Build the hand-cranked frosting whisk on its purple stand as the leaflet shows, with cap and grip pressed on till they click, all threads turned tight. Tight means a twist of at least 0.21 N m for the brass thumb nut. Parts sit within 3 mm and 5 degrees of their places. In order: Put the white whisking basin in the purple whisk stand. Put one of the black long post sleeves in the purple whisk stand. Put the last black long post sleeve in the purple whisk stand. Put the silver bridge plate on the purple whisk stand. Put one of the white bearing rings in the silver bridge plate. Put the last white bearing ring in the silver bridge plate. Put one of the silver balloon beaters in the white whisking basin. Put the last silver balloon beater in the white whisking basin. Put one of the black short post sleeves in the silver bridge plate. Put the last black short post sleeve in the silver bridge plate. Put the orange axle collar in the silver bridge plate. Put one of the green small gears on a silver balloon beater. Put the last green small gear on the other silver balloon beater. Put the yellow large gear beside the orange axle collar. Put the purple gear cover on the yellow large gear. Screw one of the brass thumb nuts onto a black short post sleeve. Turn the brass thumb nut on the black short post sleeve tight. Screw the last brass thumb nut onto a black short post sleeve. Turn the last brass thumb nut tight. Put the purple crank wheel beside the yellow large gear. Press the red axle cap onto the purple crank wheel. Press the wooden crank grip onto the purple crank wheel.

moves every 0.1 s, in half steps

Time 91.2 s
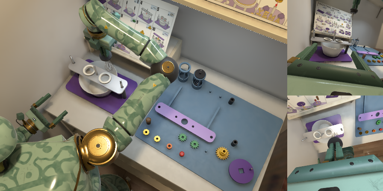C564 R456713398501600500586499448007e513683357 L400760367570494572572500430110e349770256

R398496546
R401506552501498502500
R409522554
R420542550
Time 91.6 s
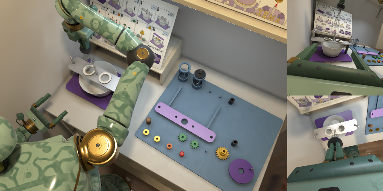C564 R435716409501600500586499449007e494682369 L399760367570494572572500430110e349770256

R446564535
R470574520
R485566510
R493552504
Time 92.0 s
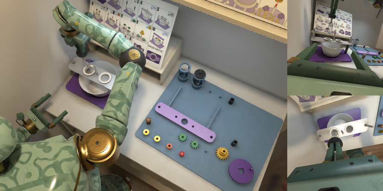C564 R429731413500600500586500449007e487690372 L400760367570494572572500430110e349770256

R496542502
R498532501
R498516501
R499504498
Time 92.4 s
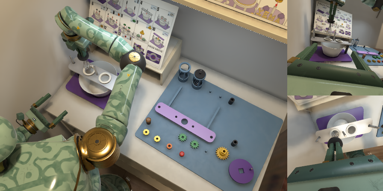C564 R429737413500600501586500449007e487694372 L400760367570494572572500430110e349770256

hold
hold
R500506500501498497500
R500514500
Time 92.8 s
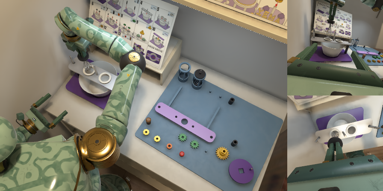C564 R428738413501600501587499450007e486695372 L400760367570494572572500430110e349770256

R499518498
R499522498
R501534497500502500500
R500548500
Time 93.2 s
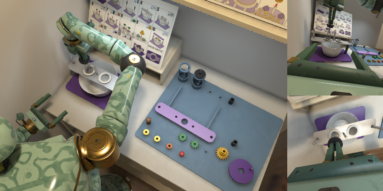C564 R428745413501600501586499450007e487698372 L400760367570494572572500430110e349770256

R500558500
R500564500
R499564498
R499558498e497540495
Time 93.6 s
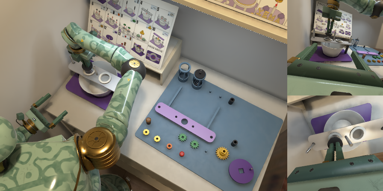C564 R428759413502600501586499449007e486706371 L400760367570494572572500430110e349770256

R499542498
R500526500
R500516500
R501514497
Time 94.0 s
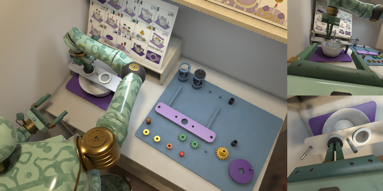C564 R428765413501600501586499450007e486711370 L400760367570494571572500430110e349770256

R501508497
R500502500
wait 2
R500502500499500498513
hold
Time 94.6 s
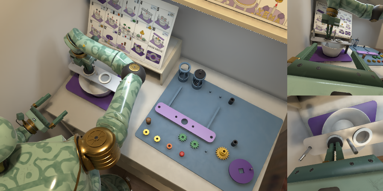C564 R428766413502600501586499450018e486711370 L400760367570494572572500430110e349770256

R500500500
hold
R501484497
R499462498
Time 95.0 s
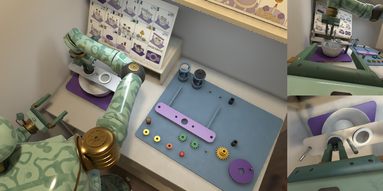C564 R428765413502600501586499450020e486710370 L400760367570494572572500430110e349770256

R502444499503500501500
R506434499
R522436495502500499500
R547444487
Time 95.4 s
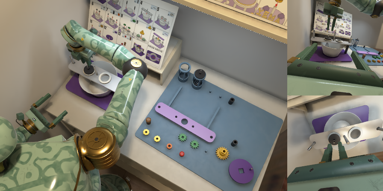C564 R431751413502600502586500450020e489703371 L399760367570494571572500430110e349770256

R573462480502502499508
R595480478
R606494479501502497500
R611502479501502497500
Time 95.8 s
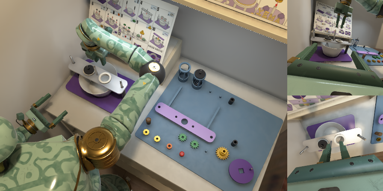C564 R450746408503600504586500448028e506700363 L400760367570494571572500430110e349770256

R611506479502502499500
R610506481502502499500
R610506481501502497500
R609506484501502497500
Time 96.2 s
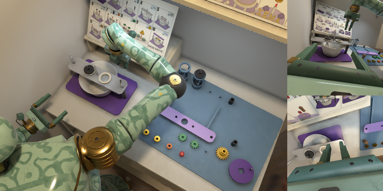C564 R474747404504600505585500447028e522698349 L400760367570494571572500430110e349770256

R609506489
R610506490502502499500
R611506492504502498500
R610506495503500496500
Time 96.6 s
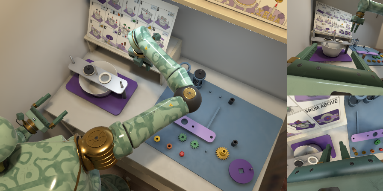C564 R499749402504600507584500446028e532695336 L400760367570494571572500430110e349770256

R609508498503502496500
R608508500
R609508502504502498500
R610510504
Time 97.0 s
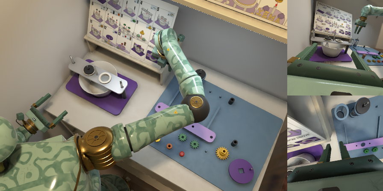C564 R523751402506599508584500445028e537693327 L400760367570494571572500430110e349770256

R609512506503500496500
R608516509503500496500
R605516511504502498500
R598516510504502498500
